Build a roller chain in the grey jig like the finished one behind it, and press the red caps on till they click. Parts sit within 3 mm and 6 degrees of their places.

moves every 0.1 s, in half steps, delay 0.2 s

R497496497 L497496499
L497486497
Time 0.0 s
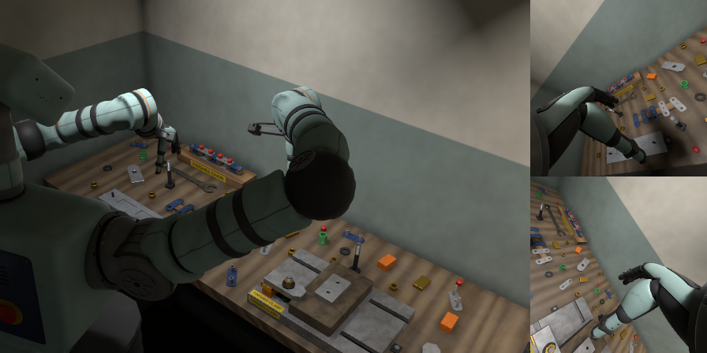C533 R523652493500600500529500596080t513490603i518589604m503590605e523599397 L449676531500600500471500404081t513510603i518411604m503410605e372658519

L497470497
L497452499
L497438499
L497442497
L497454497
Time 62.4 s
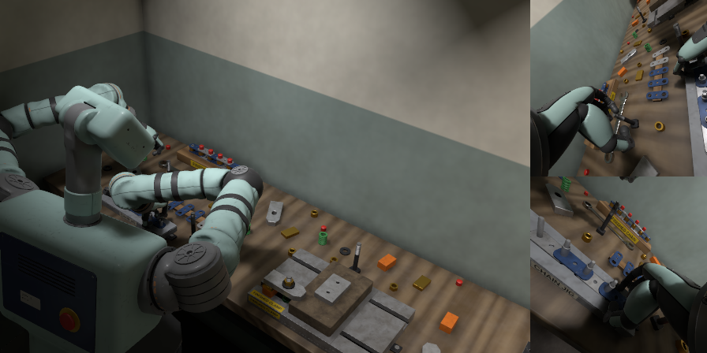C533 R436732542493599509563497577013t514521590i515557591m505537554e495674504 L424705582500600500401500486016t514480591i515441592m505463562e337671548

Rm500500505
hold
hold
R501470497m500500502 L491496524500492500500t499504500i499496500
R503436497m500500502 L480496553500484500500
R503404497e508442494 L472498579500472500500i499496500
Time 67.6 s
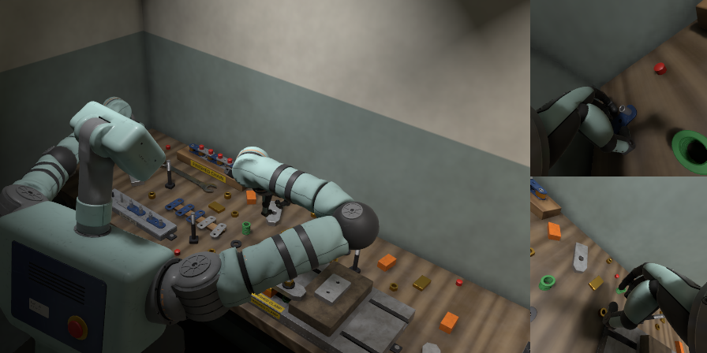C533 R515706525500600500574500568015t514520590i514560592m505536563e549659454 L402738651500600500475500403018t514482590i514439591m505463562e370699559

hold
Li500504501
Li500504501
Li500504501
Lt500498500i500505500
Lt500500499i500501499
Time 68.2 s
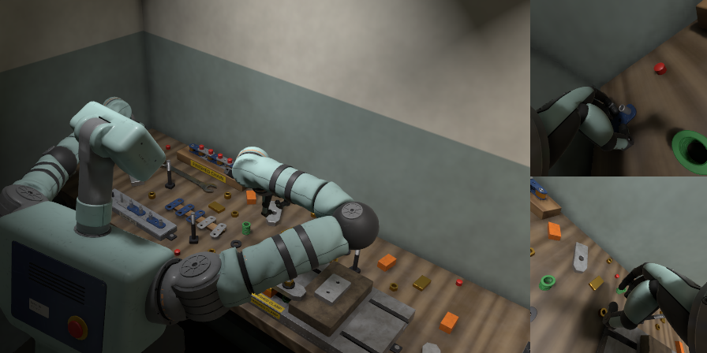C533 R515707525500600499574500568015t514520590i514560592m505536563e549660454 L402738651500600500475500403011t514478591i514444591m505463562e370699559

Lt500498499i500502499m500500497
hold
Lt501496499i501504499
Lm500500497
hold
Lt500497499m500500497
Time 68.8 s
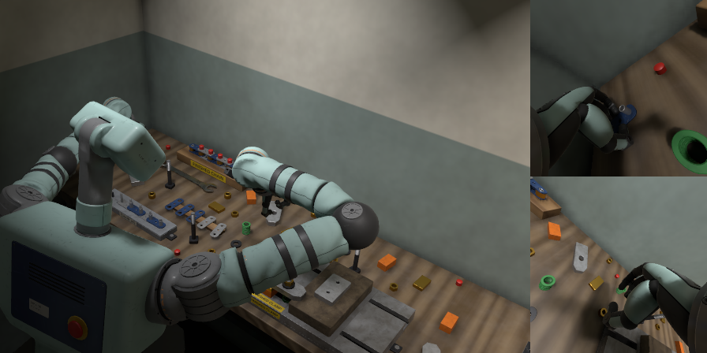C533 R515706525500600499574500568015t514520590i514560592m505536563e549660454 L402738651500600500475500403011t514477590i515445591m505463559e370699559

hold
L500496496m500500498
L500474496
L499446494
L499420474499504498500
L501408449499510498500
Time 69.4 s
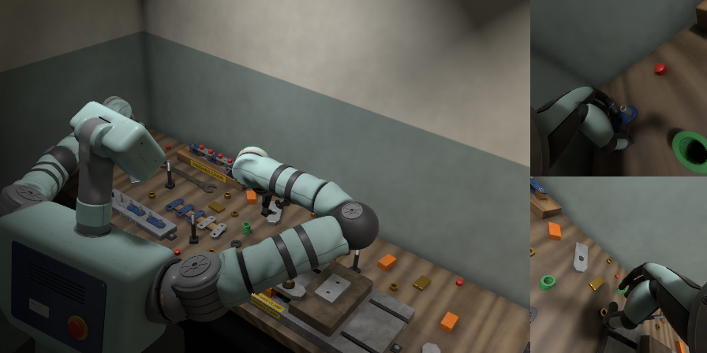C533 R515707525500600499574500568015t514520590i514560592m505536563e549660454 L402736651500600500475500403011t514477591i515445591m505463555e370698559

L502426418500512500500
L503454391500514500500
L505478379498516501500e410514466
L505494375497518499500
L505498375497520499500
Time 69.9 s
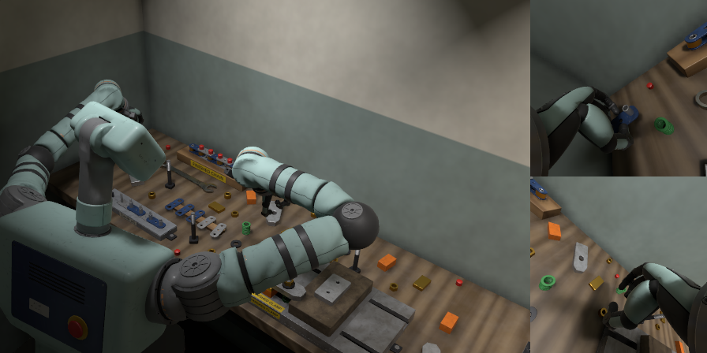C533 R515706525500600499573500568015t514520590i514560592m505536563e549660454 L402717631500600501466501406010t514477591i515445591m505463555e347699554

L505498375496520500500
L505498377496518500500
L506498374497518499500
L506498374497516499500e453480464
L505502377496516500500e461480467
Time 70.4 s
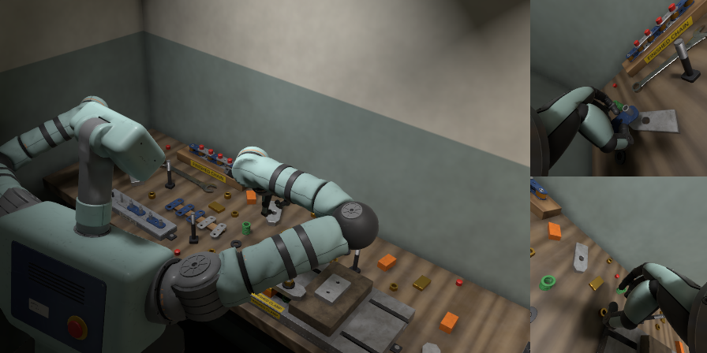C533 R515706525500600499574500568015t514520590i514560592m505536563e549660454 L403717601500600501451501413010t514477591i515445591m505463555e330697545

L503512386496514502500e467482471
L504522402496510502500e477492478
L503528439497506499500
L501530473
L500520489
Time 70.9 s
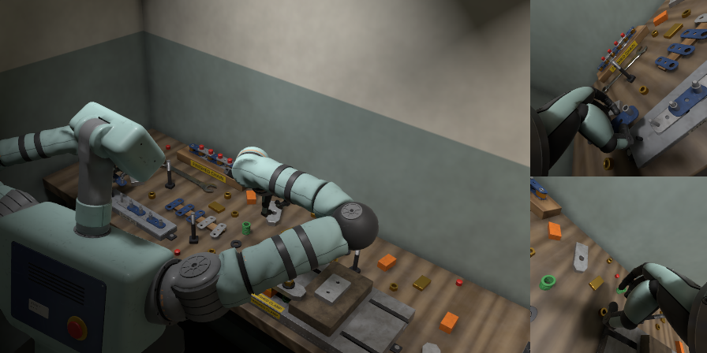C533 R515707525500600499574500568015t514520590i514560592m505536563e549660454 L405720569500600501440501420010t514477591i515445591m505463555e319692536

hold
hold
hold
hold
L497498499497502497500
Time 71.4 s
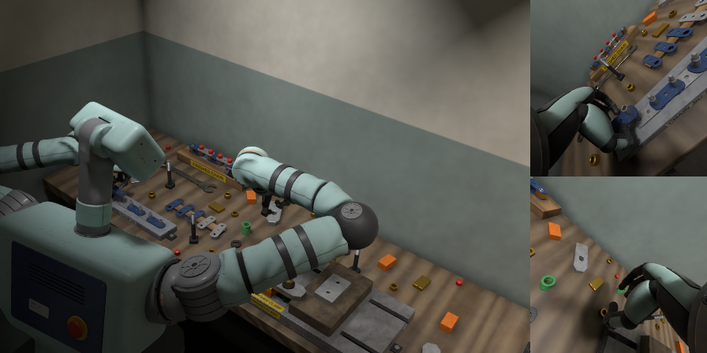C533 R515707525500600499574500568015t514520590i514560592m505536563e549660454 L405725566500600500440500420010t514477591i515445591m505463555e318694534

L496498502492502493500
L496498502493500490500
L497498499494500492500
L499498498
L499500498
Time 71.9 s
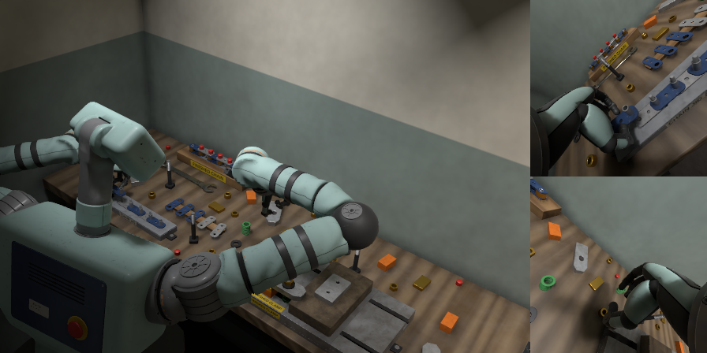C533 R515707525500600499573500568015t514520590i514560592m505536563e549660454 L404725566506600495439500421010t514477591i515445591m505463555e316696532

L499502498
L499502498
hold
hold
hold
